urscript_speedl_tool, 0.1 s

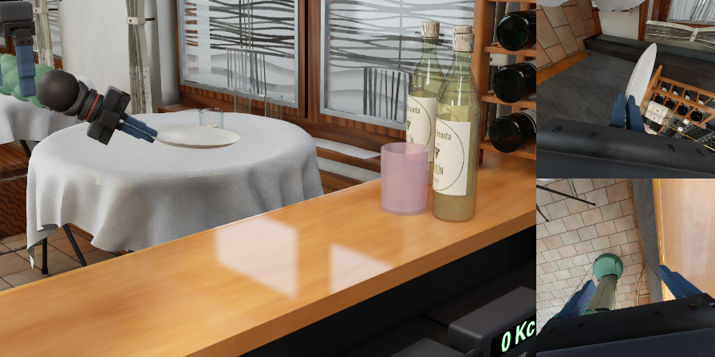R -389 182 1121, 0 100 0, 66 0 -76, 110. L -256 368 1560, 84 50 19, 49 -87 10, 4. Camera 1629, 0 29 96, 100 1 0

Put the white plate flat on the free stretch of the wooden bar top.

speedl(in_tool([0.004, 0.000, 0.001, 0.00, 0.00, 0.00]), a=5) # right
rq_move(0) # right
speedl(in_tool([-0.228, 0.041, 0.039, -0.03, -0.25, 0.17]), a=5) # left
rq_move(255) # left
